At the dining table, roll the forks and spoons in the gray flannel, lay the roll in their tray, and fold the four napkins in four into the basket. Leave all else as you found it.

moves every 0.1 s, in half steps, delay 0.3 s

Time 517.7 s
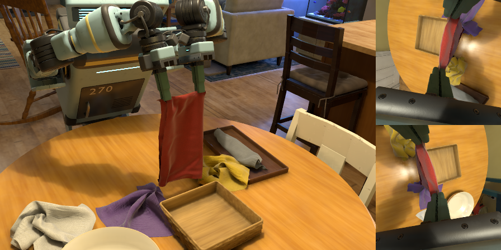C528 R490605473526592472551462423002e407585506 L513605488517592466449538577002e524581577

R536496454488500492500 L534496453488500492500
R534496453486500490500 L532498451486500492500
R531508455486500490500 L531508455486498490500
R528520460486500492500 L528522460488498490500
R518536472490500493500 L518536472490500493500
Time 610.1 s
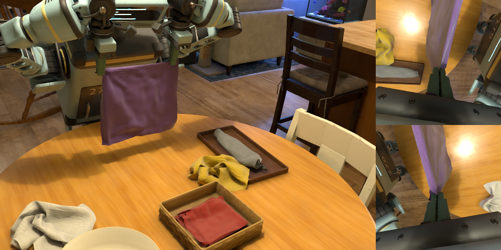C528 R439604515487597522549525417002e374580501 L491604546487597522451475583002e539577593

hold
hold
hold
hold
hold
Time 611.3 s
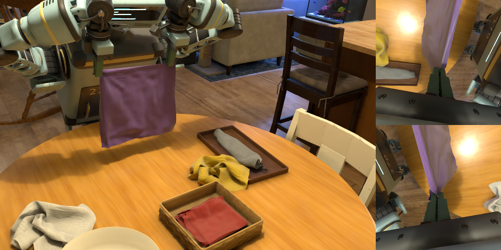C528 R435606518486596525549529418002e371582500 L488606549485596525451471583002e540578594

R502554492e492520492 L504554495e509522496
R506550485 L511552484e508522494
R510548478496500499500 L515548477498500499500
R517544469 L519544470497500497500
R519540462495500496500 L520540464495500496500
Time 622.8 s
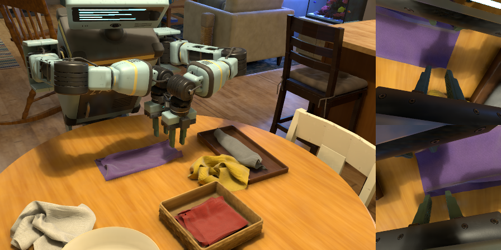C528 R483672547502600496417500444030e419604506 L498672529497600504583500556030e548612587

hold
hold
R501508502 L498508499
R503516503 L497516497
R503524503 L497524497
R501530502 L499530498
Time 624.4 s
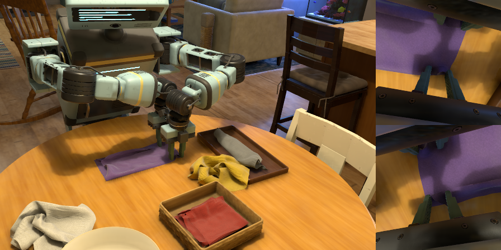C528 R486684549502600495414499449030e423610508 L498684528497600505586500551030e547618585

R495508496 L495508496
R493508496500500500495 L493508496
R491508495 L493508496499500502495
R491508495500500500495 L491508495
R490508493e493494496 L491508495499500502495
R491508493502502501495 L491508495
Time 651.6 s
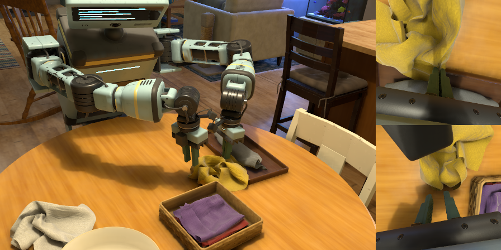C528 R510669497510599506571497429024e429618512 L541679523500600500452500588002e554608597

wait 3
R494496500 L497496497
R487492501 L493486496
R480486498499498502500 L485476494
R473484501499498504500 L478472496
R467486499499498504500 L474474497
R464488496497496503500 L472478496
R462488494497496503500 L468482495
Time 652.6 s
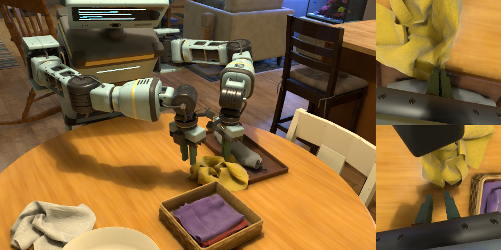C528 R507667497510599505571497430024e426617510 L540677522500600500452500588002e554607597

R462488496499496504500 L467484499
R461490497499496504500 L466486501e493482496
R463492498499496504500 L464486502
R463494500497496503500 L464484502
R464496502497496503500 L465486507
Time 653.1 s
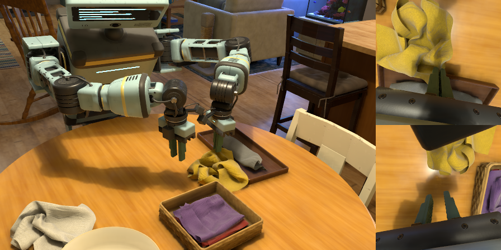C528 R498664496507600504573498432024e418616504 L532671521500600500452500588002e552604595

R468496503499496504500e475490487 L466486509500498500500
R469496506499494504500 L468486512
R471498508499494504500 L469488514500496500500
R471498508499496504500 L469488514
R477498508499496504500 L473492513
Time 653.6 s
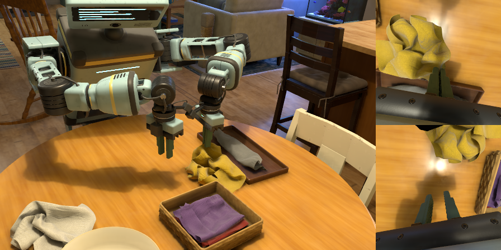C528 R488662496504600502576498435024e409615499 L522667523500600500452500588002e550601594

R481498507 L478492511
R488500507499498502500 L483494510500498500500
R491500504499498502500 L488496507
R495500503 L495498505
hold
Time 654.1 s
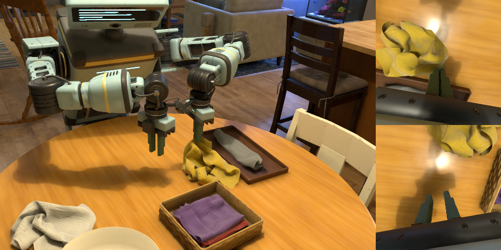C528 R482661498501600501579500438024e404614497 L515664526500600500450500587002e550599594

hold
hold
hold
hold
R498500499 L498498499
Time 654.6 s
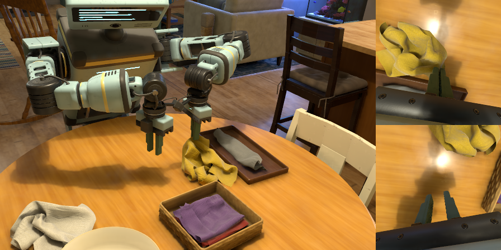C528 R480661499500600500579500439024e403614496 L513664527500600500449500586002e550598594

R487498494 L490486497500498500500e493486496
R472496490 L479472492e486478490
R458494486500502500500 L470458489500496500500e481472486
R451494482 L464448488500494500500
R449492482500502500500 L460444487500494500500
R449492484500502500500 L458446486500496500500
R449492484500502500500 L458448486500496500500
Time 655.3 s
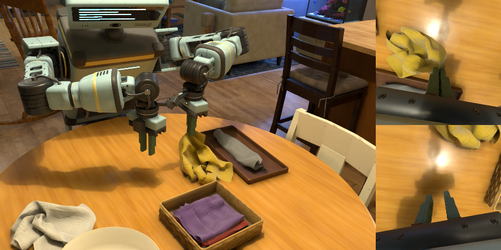C528 R474660496500600500579500438024e398614495 L509657525500600500447500585002e547594592

R449492484500502500500 L458448486500494500500
R449492484500502500500 L457450484502494501500
R449492484500502500500e449492496 L454452485502496501500e462472479
R449492484500502500500 L455452483501496502500e460472479
R450492484 L455452483501496502500e458474478
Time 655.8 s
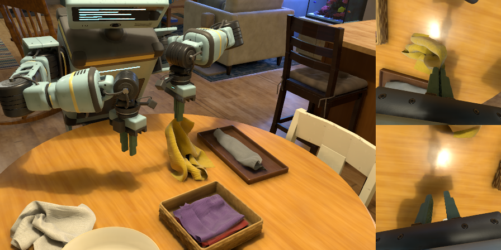C528 R460658492501600500578500437024e384614492 L498642521500600500443500582002e540588587

R453492483499502502500 L455452481502496501500
R453492483 L455452481504496501500
R452492485500502500500 L453452481503496503500
R452494485 L453454481501496502500
R452494487500502500500 L451456482502496501500
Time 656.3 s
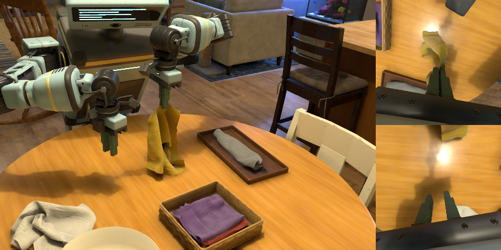C528 R447656487500600500576500435024e371613491 L485629516499600502440498580002e529581581

R449494488 L450458484504494501500
R444494493502502501500 L446468487504494501500e443484482
R442496500 L443484495504494501500
R451498511500502500500 L451512511502492501500
R465500519 L464536525500492500500
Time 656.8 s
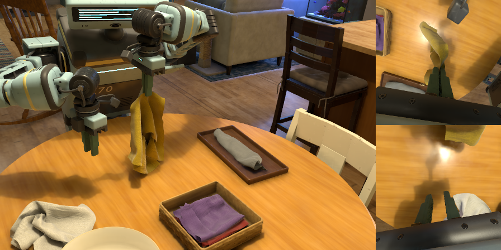C528 R434654483500600500576499434024e359614492 L473617511497600505437494577002e515577574

R483502522 L480552534
R495502519 L492556535498498499500e534506512
R505502518 L502558536496498499500e536504514
R510504517 L513556537e544518512
R515506519e513494497 L521554537498498499500e552534508
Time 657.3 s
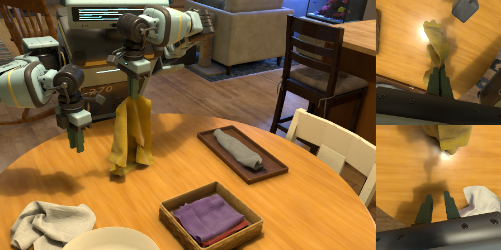C528 R424654487501600500575499434024e348614494 L462624516497600505433494574002e512577572

R518506517 L525550536496498499500e549530512
R520504518 L527550537497498497500e545520519
R519504520 L529550537499498498500e540516520
R521504520 L529550537498498499500e538514521
R522506519 L530550535498498499500
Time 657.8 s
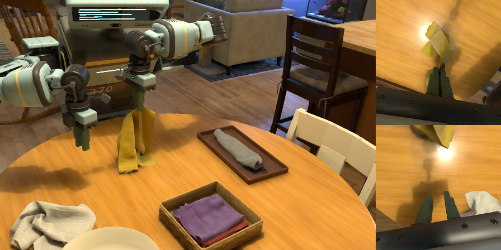C528 R427655492500600500575500434024e350614494 L467639526498600502431498573002e524582576

R519506520 L529550537499498498500
R519506520 L527550537
R519508520 L527548537500498500500
R521508520 L529548537500496500500
R521508520 L530548540e532512528
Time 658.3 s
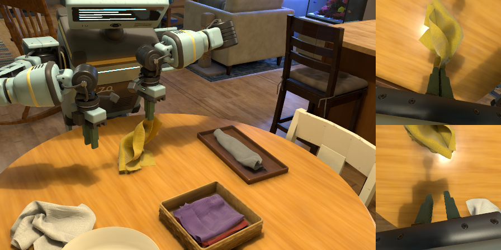C528 R433656497500600500575500433024e356614493 L474652536500600500430500572002e534586582

R523508523 L530546540500498500500e530514527
R523508523 L533546538
R527508524 L533548538500498500500
R528510525 L531548538
R530508525 L530546535500498500500
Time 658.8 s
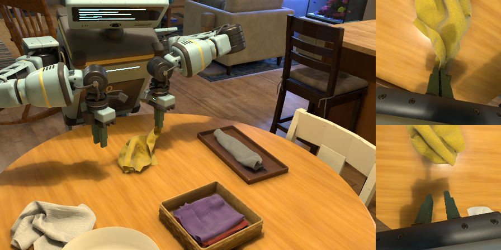C528 R438658503500600500575500434024e362615491 L482665547500600500429500570002e543591588

R530506525 L524540532
R529506523 L522534527
R524506519e527494499 L517528521e512508516
R517504515 L513520514
R508500508 L506508508
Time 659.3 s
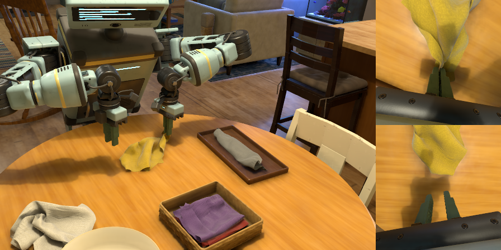C528 R446660510500600500575500434024e370615491 L489677556500600500428500569002e551598596

R503500503
hold
hold
R499496498504502495516 L500484494500502500500
R496492493507504490500 L498466485
R494490490508504486500 L495450480500504500500
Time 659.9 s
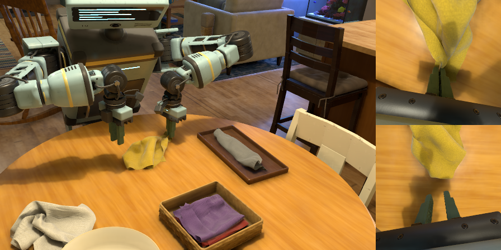C528 R449661512500600500575500434024e375615491 L491681559500600500428500569002e553600598

R495490488511504482500 L496444478500506500500
R497490489512506480500 L496438476500508500500
R499488489512508480500 L495438474500506500500e485468496
R500488492513506483500 L495438474500506500500e483466495
R500490492513506483500 L497438474502506501500
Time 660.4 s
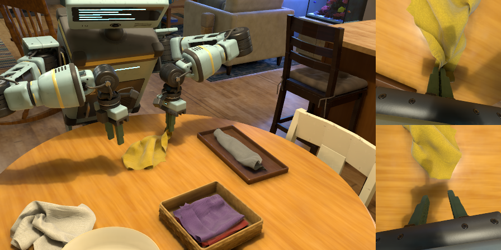C528 R448659511509600505573497432040e368617491 L491673556500600500429500571002e552596599

R502490492513506485500 L497438472504506501500
R502490494513506485500 L495440472504506501500
R502492494513506485500 L495440472504508501500
R502492494513506485500 L495438472501508502500e483476493
R504492495511506484500 L497438472501506502500e481474493
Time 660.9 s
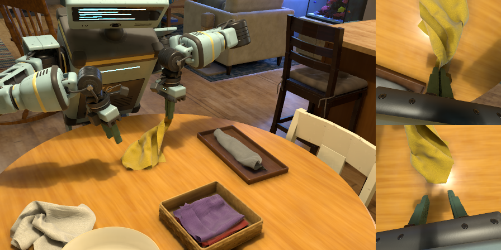C528 R448656508527595516567494426040e358620492 L490654548499600501434499575002e548588597

R504490495511508484500 L497440474504506501500e480476490
R504492495513508485500 L497440474504506501500
R505492495513506485500 L499440475504506501500
R507492496513504483500 L503436476501506502500
R507492496513506483500 L502436478501506502500
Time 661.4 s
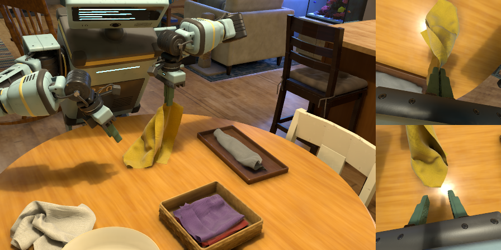C528 R449654507541588524562493421040e351623494 L489638541498600504439495579002e543582595

R505492497515506483500 L502436480502504501500e476476491
R505492497516504482500 L502436480502504501500e473474492
R507492498516504482500 L503436480501506502500e474476491
R507492498516504482500 L503438480501506502500
R507492498516504482500 L505436483502506501500
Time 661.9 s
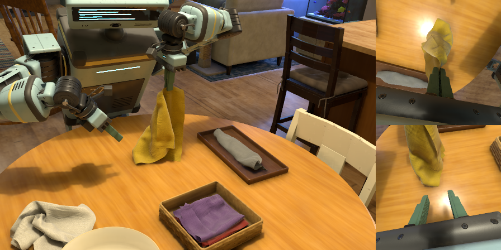C528 R451652506555577532556494417040e346627496 L489621534496600507443492582002e537577591

R506492500515504483500 L505438483
R506494500514502485500 L504446485500504500500
R506494500512502487500 L503454488499504502500
R504496499509502490500 L504464493502504501500
R504496499506502493500 L504474495e482488499
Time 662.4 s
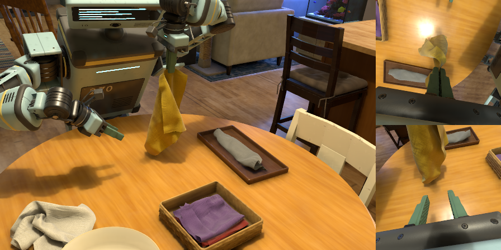C528 R452650505568562540552498415040e341632498 L491604529495600508447490585002e530572588

Re496498501 L501486496
hold
hold
R500500500500500500500
hold
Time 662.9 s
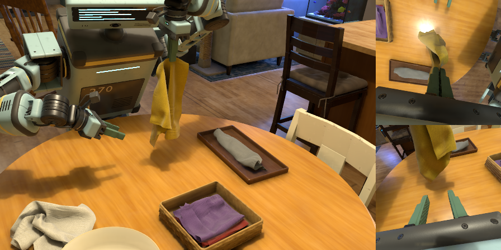C528 R454649505573553543551500414040e340635499 L491595527495599509450489586002e525569587

hold
hold
hold
hold
hold
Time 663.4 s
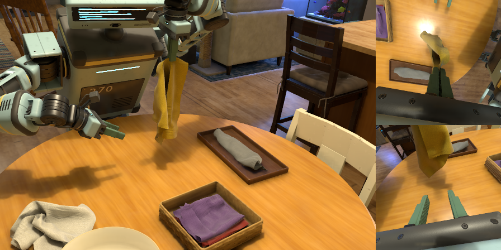C528 R454649505573553543551500414040e339634499 L491595527495599509450490586002e525569587

hold
hold
hold
hold
hold
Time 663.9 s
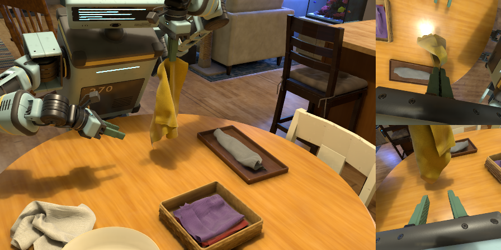C528 R454649505573553543551500414040e339634499 L491595527495599509450489586002e525569587

hold
hold
hold
hold
hold
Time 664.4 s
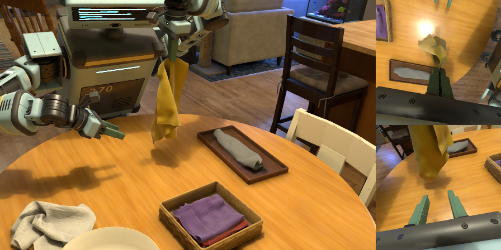C528 R454649505573553543551500414040e339634499 L491595527495599509450489586002e525569587

hold
hold
hold
hold
hold
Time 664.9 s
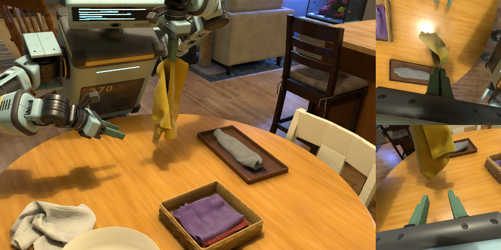C528 R454649505573553543551500414040e339634499 L491595527495599509450490586002e525569587

hold
hold
hold
hold
hold
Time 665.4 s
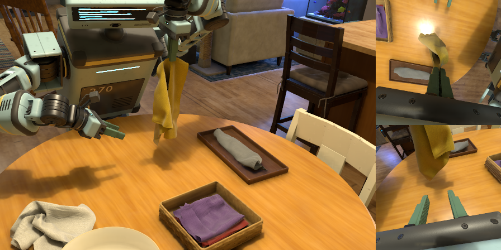C528 R454649505573553543551500414040e339634499 L491595527495599509450490586002e525569587

hold
hold
hold
hold
hold
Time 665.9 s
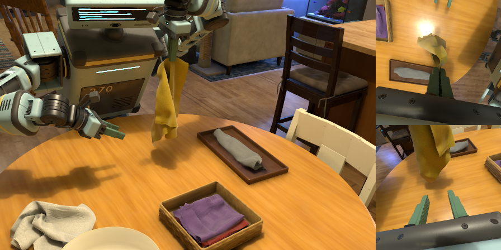C528 R454649505573553543551500414040e339634499 L491595527495599509450490586002e525569587

hold
hold
hold
hold
hold
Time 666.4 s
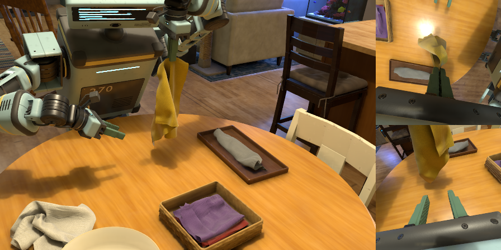C528 R454649505573553543551500414040e339634499 L491595527495599509450490586002e525569587

hold
hold
hold
hold
hold
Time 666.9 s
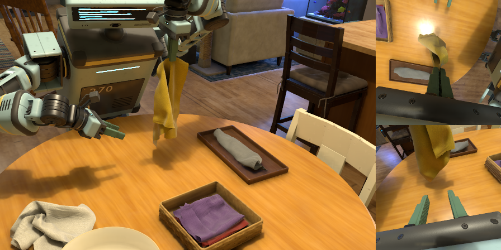C528 R454649505573553543551500414040e339634499 L491595527495599509450490586002e525569587

hold
hold
R508498502502504494500 L500500500500494500500
R515496504503510488500 L500500500500486500500
R521492506504514485500 L500500500501478498500
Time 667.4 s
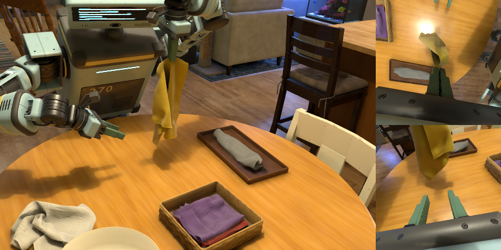C528 R454649505573553543551500414040e339634499 L491595527495599509450490586002e525569587

R523488506505516483500 L500500500501474498500
R526488505505518481500 L500500500501474498500
R526488505505518481500 L500500500502474499500
R526490505505518481500 L500500500503472497500
R526490505505518481500 L500500500501472496500
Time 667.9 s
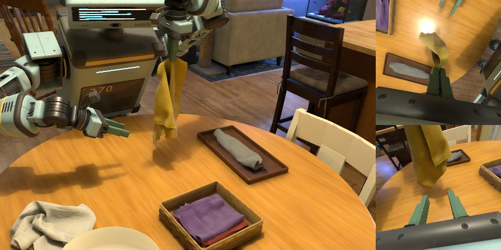C528 R458647506583542536541498409040e338636500 L491595527495599509436490576002e525568587

R526488505505518481500 L500500500501472498500e496490507
R526488505505518481500 L500500500501472498500
R526488505505518481500e503494497 L500500500501472498500
R524488503505518481500e505492495 L498500499502474499500
R522490504503516482500e509512498 L500500500502476499500
